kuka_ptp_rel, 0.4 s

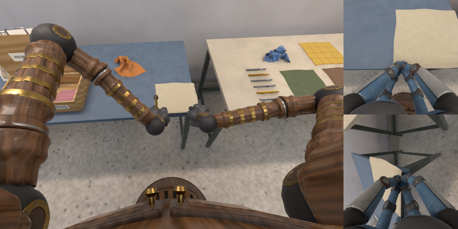R joints 53 74 -132 131 5 -78 -32, 573 -178 27, 66 -1 -75, -52 71 -47, 0, tips 0 -11 181, 13 2 181, 2 9 183, -9 -1 183. L joints 12 92 -141 125 -158 78 95, 577 41 27, 66 -1 -75, 52 -71 47, 3, tips 0 9 182, 9 -1 183, -3 -14 180, -14 -1 178. Torso joints 366. Base. Camera 105 -6 794, 51 -3 -86, -7 -100 0

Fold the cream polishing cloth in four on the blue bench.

R: PTP_REL {A1 0.40, A2 1.81, A3 3.51, A4 2.48, A5 7.31, A6 -0.91, A7 -2.19}
L: PTP_REL {A1 0.78, A2 3.40, A3 2.38, A4 2.38, A5 5.60, A6 -2.91, A7 -1.97}
L: GRIP(0.0)
SET_torso({t1 -2.0})
